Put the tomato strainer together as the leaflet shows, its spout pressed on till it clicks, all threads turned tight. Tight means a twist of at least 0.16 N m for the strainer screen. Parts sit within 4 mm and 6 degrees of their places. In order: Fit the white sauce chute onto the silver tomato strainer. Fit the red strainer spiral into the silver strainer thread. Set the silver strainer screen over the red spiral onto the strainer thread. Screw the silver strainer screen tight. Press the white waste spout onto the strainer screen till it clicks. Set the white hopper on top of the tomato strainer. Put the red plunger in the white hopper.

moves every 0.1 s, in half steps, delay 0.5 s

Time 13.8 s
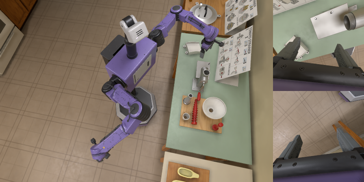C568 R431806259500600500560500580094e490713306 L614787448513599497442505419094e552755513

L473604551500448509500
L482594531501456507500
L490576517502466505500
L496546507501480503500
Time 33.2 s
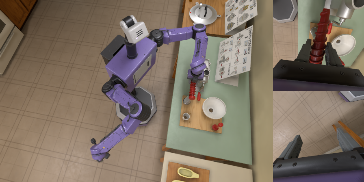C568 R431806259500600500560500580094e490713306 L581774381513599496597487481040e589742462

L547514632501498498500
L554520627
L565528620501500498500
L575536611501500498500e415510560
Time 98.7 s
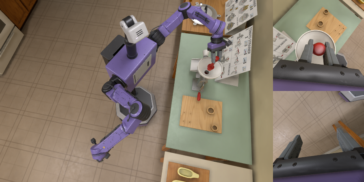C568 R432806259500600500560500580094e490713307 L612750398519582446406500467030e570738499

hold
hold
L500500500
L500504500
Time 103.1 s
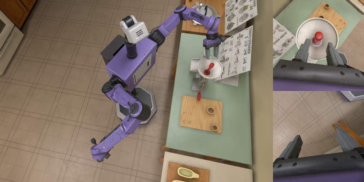C568 R432806259500600500560500580094e490713307 L607748410519582446406500467046e565747504

hold
hold
hold
hold
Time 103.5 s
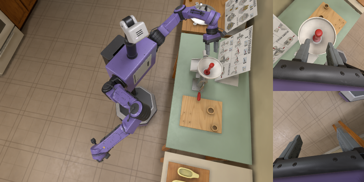C568 R432806259500600500560500580094e490713307 L606744412519582446406500467046e565747504

hold
hold
hold
hold
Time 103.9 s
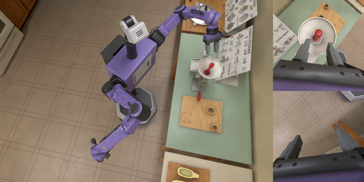C568 R432806259500600500560500580094e490713307 L606744412519582446406500467046e565747504

hold
hold
hold
hold
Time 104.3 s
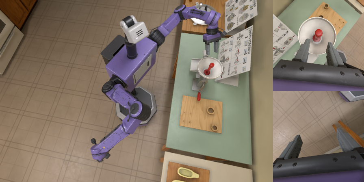C568 R432806259500600500560500580094e490713307 L606744412519582446406500467046e565747504

done
